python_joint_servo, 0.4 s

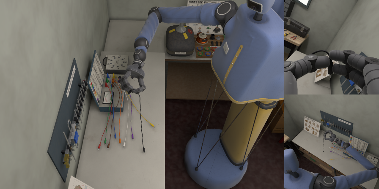R joints 53 50 -61 124 -13 -6 133, 735 51 1312, 41 91 -4, 81 -35 47, 0, tips 0 -14 159, 15 4 160, -15 12 161. Torso joints 865. Base. Camera 898 1048 2503, -14 -62 -77, -97 24 -2
arm.servo_j([0.932, 0.870, -1.073, 2.169, -0.227, -0.098, 2.321])
arm.gripper.move(0.000)
arm.move_thumb(0.000, -0.014, 0.159)
arm.move_index(0.015, 0.004, 0.160)
arm.move_middle(-0.015, 0.012, 0.161)
torso.move(0.865)
base.move(0.000, 0.000, 0.000)

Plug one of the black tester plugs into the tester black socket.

arm.servo_j([0.931, 0.869, -1.073, 2.170, -0.227, -0.100, 2.319])
arm.move_thumb(0.000, -0.010, 0.157)
arm.move_index(0.015, 0.001, 0.158)
arm.move_middle(-0.015, 0.007, 0.159)
